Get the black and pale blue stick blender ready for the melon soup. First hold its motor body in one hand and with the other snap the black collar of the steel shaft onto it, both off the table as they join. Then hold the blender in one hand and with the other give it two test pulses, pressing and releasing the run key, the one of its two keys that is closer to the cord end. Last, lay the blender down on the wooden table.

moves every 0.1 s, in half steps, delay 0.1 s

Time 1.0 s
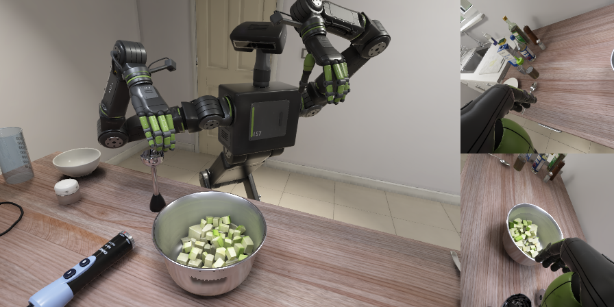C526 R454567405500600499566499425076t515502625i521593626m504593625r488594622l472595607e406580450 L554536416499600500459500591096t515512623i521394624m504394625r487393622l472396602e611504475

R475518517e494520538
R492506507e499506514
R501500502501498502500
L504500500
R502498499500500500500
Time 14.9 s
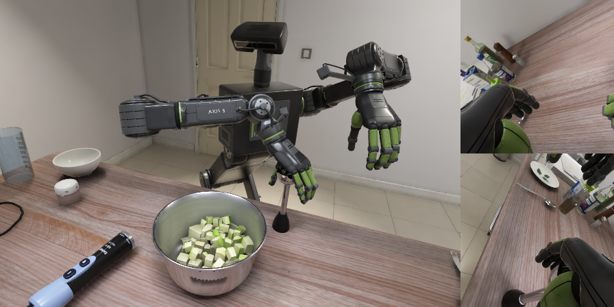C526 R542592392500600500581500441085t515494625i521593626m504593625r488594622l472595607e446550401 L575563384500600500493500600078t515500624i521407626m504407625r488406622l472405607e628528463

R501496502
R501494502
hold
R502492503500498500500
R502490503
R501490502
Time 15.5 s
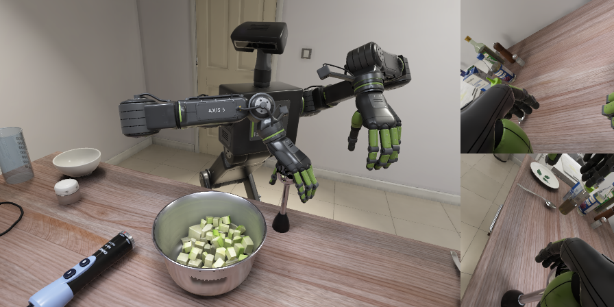C526 R543591392500600500581500441085t515494625i521593626m504593625r488594622l472595607e446550401 L575563384500600500493500600078t515500624i521407626m504407625r488406622l472405607e628528463

R499488503
R499486503
R501484502
R502480503t500503500
R502476503t500506500
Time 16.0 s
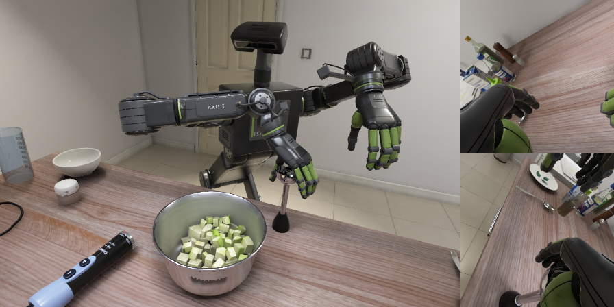C526 R542587392500600500581500442084t515494625i521593626m504593625r488594622l472595607e446549401 L575563384500600500493500600078t515500624i521407626m504407625r488406622l472405607e628528463

R501470502t500506500
R501460502
R501448502
R501438502
R501428502e508466507
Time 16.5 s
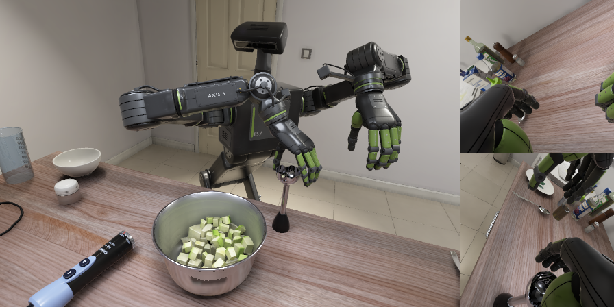C526 R542576392500600500581500441078t515500625i521593625m504593625r488594622l472595607e447544402 L575563384500600500493500600078t515500624i521407626m504407625r488406622l472405607e628528463

R497426502
R473438497500498500500
R449452492500496500500
R430466487500496500500
R423478486500494500500
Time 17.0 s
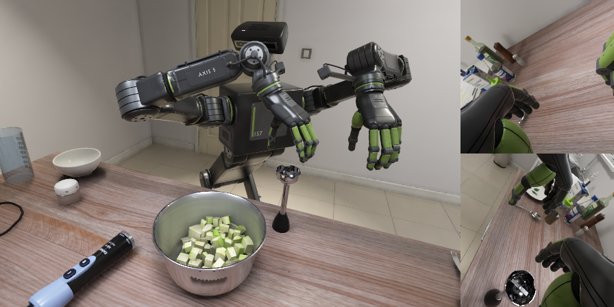C526 R533561390500600500582500443078t515500625i521593625m504593625r488594622l472595607e441542406 L576563384500600500493500600078t515500624i521407626m504407625r488406622l472405607e628528463

R430484487500494500500
R441486490500494500500
R459490493
R476494498499498503500
R491496500
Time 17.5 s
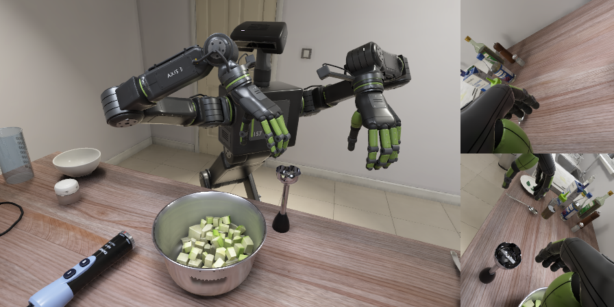C526 R519559387500600500585500447078t515500625i521593625m504593625r488594622l472595607e432547411 L575563384500600500493500600078t515500624i521407626m504407625r488406622l472405607e628528463

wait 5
R500498504
hold
R500498504
hold
hold
hold
R503496501499500498500
R507494496499502494500
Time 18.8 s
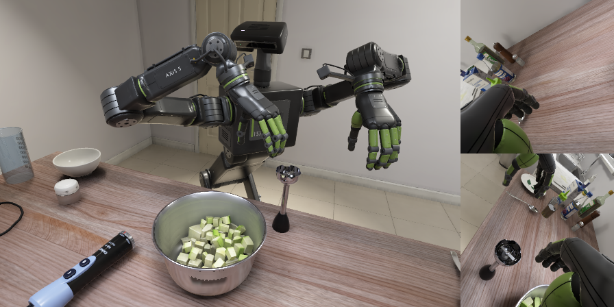C526 R518559387500600500585500447078t515500625i521593625m504593625r488594622l472595607e432547411 L575563384500600500493500600078t515500624i521407626m504407625r488406622l472405607e628528463

R511494491497504490500
R515492487495504487500
R520488482495504482500
R523486475493506479500
R524482473491508475500
